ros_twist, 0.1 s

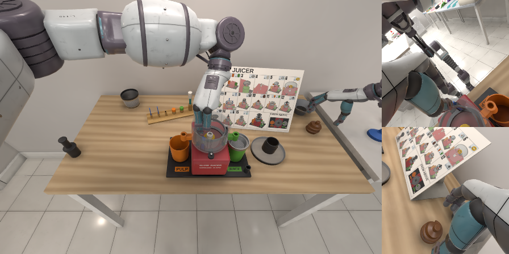R 759 -627 106, 0 2 -100, 77 64 1, 95, tips 21 0 153, 34 115 155, 9 116 155. L 555 -40 260, -7 0 -100, 96 -25 -7, 4, tips 21 -41 153, 24 -76 155, 9 -54 92. Base. Head 0 48. Camera 202 -1 642, 67 0 -74, 0 -100 0

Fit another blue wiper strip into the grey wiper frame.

right_twist: {linear: {x: 0.000, y: 0.000, z: 0.000}, angular: {x: 0.00, y: 0.00, z: 0.00}}
right_gripper: {position: 0.095}
right_thumb: {thumb_x: 0.000, thumb_y: 0.000, thumb_z: 0.000}
right_index: {index_x: 0.000, index_y: 0.000, index_z: 0.000}
right_middle: {middle_x: 0.000, middle_y: 0.000, middle_z: 0.000}
left_twist: {linear: {x: 0.088, y: 0.058, z: -0.010}, angular: {x: -0.02, y: -0.03, z: 0.67}}
left_gripper: {position: 0.004}
left_thumb: {thumb_x: 0.000, thumb_y: 0.000, thumb_z: 0.000}
left_index: {index_x: 0.000, index_y: 0.000, index_z: 0.000}
left_middle: {middle_x: 0.000, middle_y: -0.001, middle_z: 0.009}
cmd_vel: {linear: {x: 0.000, y: 0.000}, angular: {z: 0.00}}
head: {pan: 0.00, tilt: 0.00}
